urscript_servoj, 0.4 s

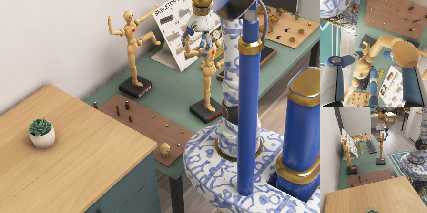R joints 28 3 -10 109 8 70 -24, 379 -195 1066, 3 11 -99, 96 -28 0, 54, tips 0 -36 146, 30 17 146, -30 18 146. Torso joints 510. Base. Camera -543 1024 2121, 52 -55 -65, -77 -63 -8
servoj([0.4844, 0.0453, -0.1755, 1.9045, 0.1319, 1.2260, -0.4258])
rq_move(158)
set_thumb([0.000, -0.036, 0.146])
set_index([0.030, 0.017, 0.146])
set_middle([-0.030, 0.018, 0.146])
set_torso([0.510])
set_base([0.000, 0.000, 0.0000])

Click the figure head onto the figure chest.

servoj([0.4807, 0.0125, -0.1789, 1.7324, 0.1197, 1.4280, -0.3978])
